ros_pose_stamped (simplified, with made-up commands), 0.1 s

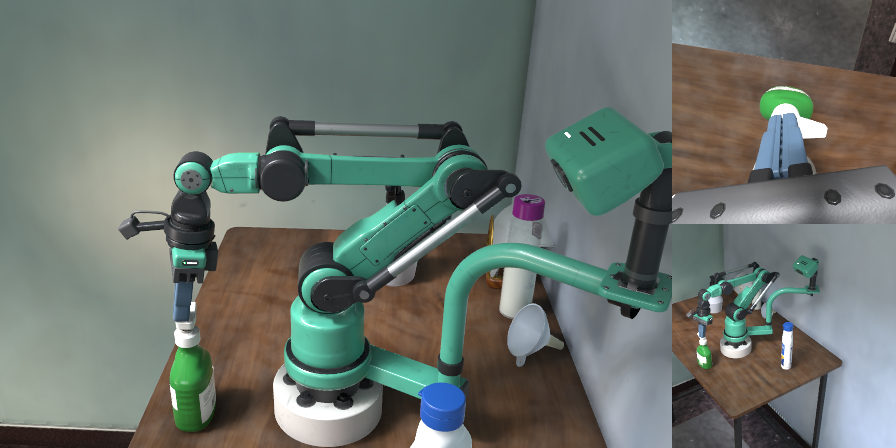R 103 -147 165, 13 -12 -98, -68 -73 0, 0. Camera 615 394 636, -76 -47 -44, -53 85 0
pose: {position: {x: 0.1031, y: -0.1466, z: 0.1652}, orientation: {x: 0.927, y: -0.364, z: 0.082, w: 0.032}}
gripper: {position: 0.0000}

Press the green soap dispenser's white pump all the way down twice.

pose: {position: {x: 0.1031, y: -0.1466, z: 0.1530}, orientation: {x: 0.927, y: -0.365, z: 0.082, w: 0.032}}
gripper: {position: 0.0050}
